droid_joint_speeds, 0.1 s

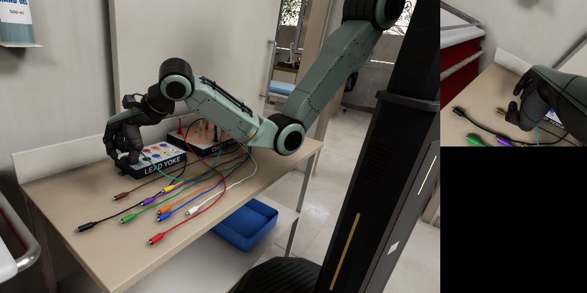R joints -83 27 95 -28 -93 59, 237 627 104, -7 20 -98, 95 33 0, 8, tips 22 37 128, 24 76 130, 8 52 89, -13 48 80. Torso joints 608. Base. Camera -378 748 424, 76 -51 -40, -52 -85 9

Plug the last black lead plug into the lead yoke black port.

[-0.02, -0.14, -0.22, 0.00, 0.31, 0.18, 0.92, 0.000, 0.000, 0.000, 0.000, 0.000, 0.000, 0.000, 0.000, 0.000, 0.000, 0.000, 0.000, -0.001, 0.000, 0.000, 0.00]
